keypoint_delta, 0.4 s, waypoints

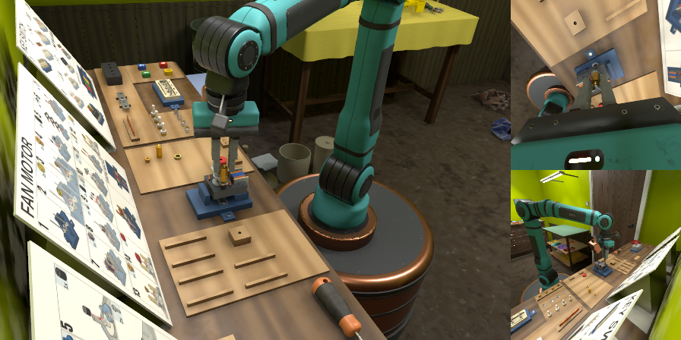R -28 463 675, 0 100 0, -98 0 -17, 17. Camera 565, 4 57 82, 100 -7 0

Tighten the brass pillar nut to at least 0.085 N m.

R500500501479500526520500472
